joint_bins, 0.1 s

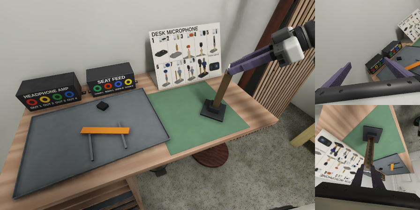R joints 64 82 -51 94 -62 68 136, 515 -372 223, 46 55 -70, -78 63 -1, 27. L joints -12 54 58 141 -106 73 -10, 430 389 350, 95 -14 -28, -25 -88 -40, 128. Torso joints 386. Base. Head -13 46. Camera 148 -18 494, 68 -16 -72, -22 -97 0

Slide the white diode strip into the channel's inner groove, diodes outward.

128 128 128 128 128 128 128 91 128 128 128 128 128 128 128 255 128 128 128 128 128 128
